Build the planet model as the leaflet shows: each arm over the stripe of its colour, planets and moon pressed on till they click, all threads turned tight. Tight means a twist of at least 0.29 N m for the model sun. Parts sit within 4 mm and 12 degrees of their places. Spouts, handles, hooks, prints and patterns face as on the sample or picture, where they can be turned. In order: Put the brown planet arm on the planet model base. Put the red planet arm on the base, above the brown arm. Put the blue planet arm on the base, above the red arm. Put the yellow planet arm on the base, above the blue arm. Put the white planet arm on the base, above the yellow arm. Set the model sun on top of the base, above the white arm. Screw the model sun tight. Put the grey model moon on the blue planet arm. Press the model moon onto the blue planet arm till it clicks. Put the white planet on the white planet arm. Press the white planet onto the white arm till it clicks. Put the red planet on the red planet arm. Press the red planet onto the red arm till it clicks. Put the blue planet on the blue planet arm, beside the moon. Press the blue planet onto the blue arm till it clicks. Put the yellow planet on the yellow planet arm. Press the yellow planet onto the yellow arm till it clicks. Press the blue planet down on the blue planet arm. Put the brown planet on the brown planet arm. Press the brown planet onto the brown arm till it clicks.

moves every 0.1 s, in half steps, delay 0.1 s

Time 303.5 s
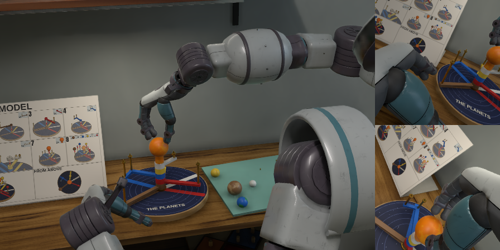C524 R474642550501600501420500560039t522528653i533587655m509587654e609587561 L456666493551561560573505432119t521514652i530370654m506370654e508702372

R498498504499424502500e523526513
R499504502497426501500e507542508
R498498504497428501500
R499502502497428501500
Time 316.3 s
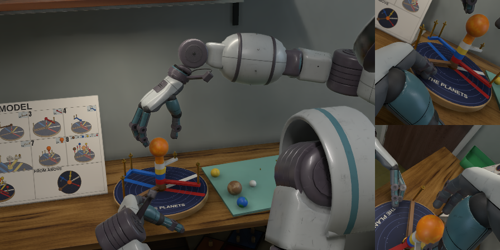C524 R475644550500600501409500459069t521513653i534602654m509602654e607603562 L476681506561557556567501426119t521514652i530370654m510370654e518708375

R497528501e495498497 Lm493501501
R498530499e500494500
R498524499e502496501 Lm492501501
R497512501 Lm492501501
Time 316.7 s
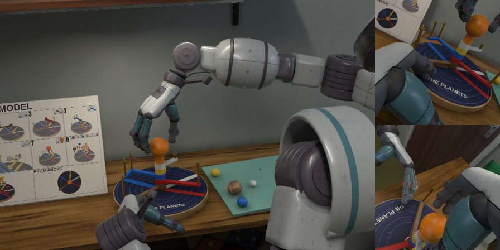C524 R474648549500600501419500441069t521513653i534602654m509602654e604605561 L476681506560557556567502426119t521514652i530370654m510370654e518708375

Lm491501501
Lm491501501
Lm490501501
Lm490501501
Lm490501501
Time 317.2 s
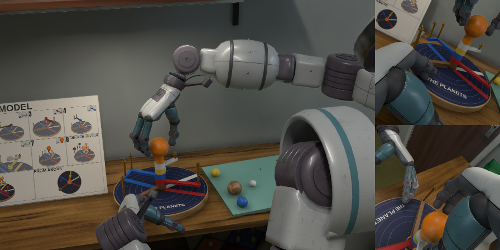C524 R474650549500600500419500442069t521513653i534602654m509602654e604604561 L476680506560557556567502426119t521514652i530370654m507370654e518708375

R495504502 Lm490501501
R494506503 Lm490501501
Lm490501501
hold
Lm490501500
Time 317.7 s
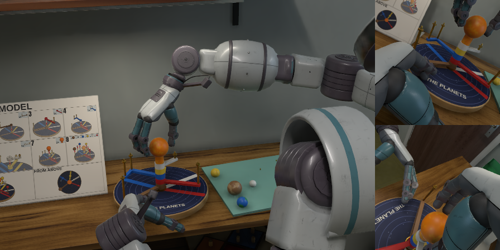C524 R474650549500600500419500441069t521513653i534602654m509602654e603605560 L476680506560557556567503426119t521514652i530370654m506370655e518708376

Lm490501500
hold
Lm490501500
hold
Lm489501500
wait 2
Rt500504500i500497500m500497500
Rt500506500i500495500m500495500
Rt500506500i500495500
Rt500504500i500495500m500496500
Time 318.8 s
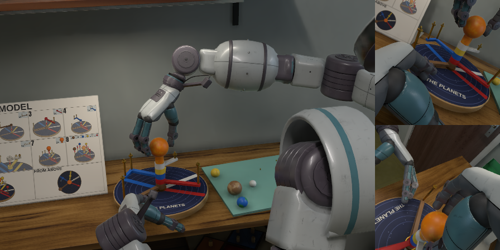C524 R474650549500600500419500442061t521517653i534599654m509598654e603605560 L476680506560557556566503425119t521514652i530370654m506370654e518708376

Rt500499500i500495500m500496500
Ri500495500m500496500
R497502501i500496500m500496500
Ri500496500m500496500
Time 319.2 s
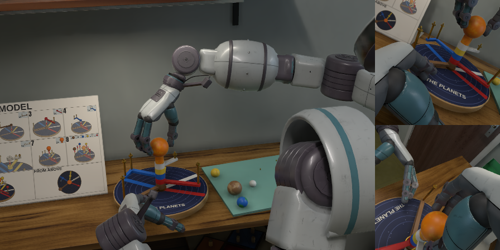C524 R474650549500600500419500442055t521517653i534593654m509593654e603605560 L476680506560557556566503425119t521514652i530370654m506370654e518708376

Ri500496500m500496500
Ri500500501m500499500
Rt501513499i499496499m500496499
Rt502527496i499489498m499490497
Rt503537492i498483496m499484495 Lm490501501
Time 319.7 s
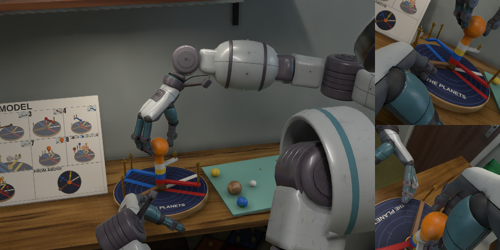C524 R474650549500600500419500442050t521520653i533590655m509591654e603605560 L476680506560557556566503425119t521514652i530370654m506370654e518708376

Rm499484495
R496502503500514500500t503537490i498480495m499481494
R495502502500544500500e532452513
R496504503500566500500
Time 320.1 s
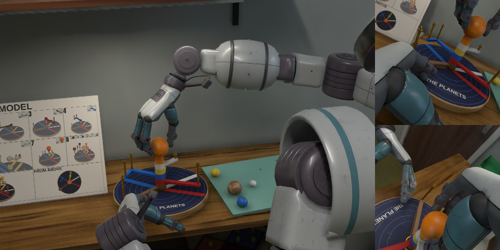C524 R474650549500600500414500448048t522521653i534589654m508589654e604604561 L476680506560557556566503425119t521514652i530370654m506370655e518708376

R496504503500570500500e537418507 Lm491501500
R496504503499566502500
R498504504499566502500e514440496
R498504504500566500500e504478497 Lm491501500
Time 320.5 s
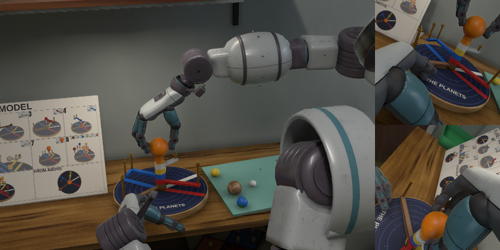C524 R474650550500600500400500496048t521521653i534589654m508590654e611588562 L476680506560557556566503425119t521514652i530370654m506370655e518708376

R498506504500566500500e493512501
R498506504500572500500e484540500 Le490492497
R498506504500582500500e469546494
R498506504502570501500
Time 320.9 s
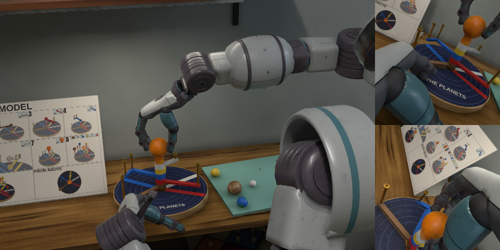C524 R474650550500600499411500546048t521521653i534589654m508590654e610588562 L476680506560557556566503425119t521514652i530370654m506370654e518708376

R496506503503536499500
hold
hold
R498504504500514500500
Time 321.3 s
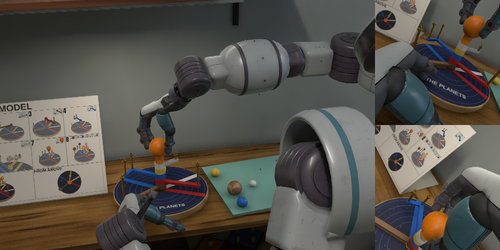C524 R474650550500600500425500566048t519521653i534589654m508590654e606591560 L476680506560557556566503425119t521514652i530370654m506369654e518708376

R498504504500526500500
R498506504500530500500
R498506504500530500500
R498506504501530498500
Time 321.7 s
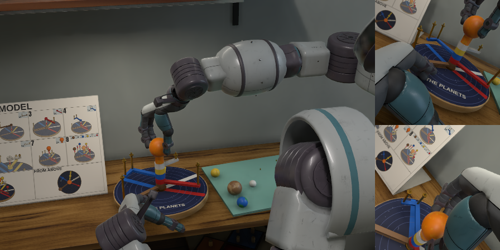C524 R474650550500600500437500578048t519521653i534589654m508590654e603590559 L476680506561557556566503425119t521514652i530370654m506369654e518708376

R498506504501530498500
R498506504501532498500 Lm491502501
R500506504500532500500t507537491e474490486
R500506504500530500500
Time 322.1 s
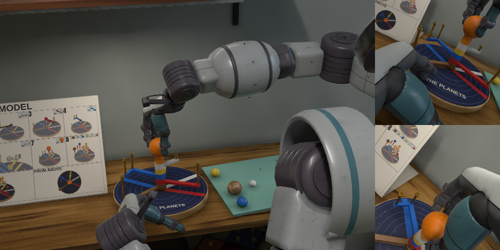C524 R474650550500600500456500590048t519521653i534588654m508590654e598589556 L476680506560557556566503425119t521514652i530370654m506370654e518708376

R501506503501530498500
R499506502501532498500
R499506502501530498500
R499506502500518500500
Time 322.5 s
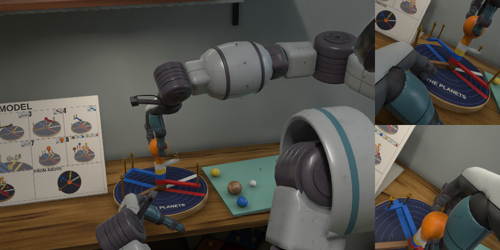C524 R474650550500600500476500597048t519521653i535589654m508590654e593588553 L476680506560557556566503425119t521514652i530370654m506370655e518708376

R499506502500508500500
hold
Rt508537490
Rt506528494i497486497m500486496
R499504502t502510499i499495499m500495499
R499502502t500499500i500501500m499500500
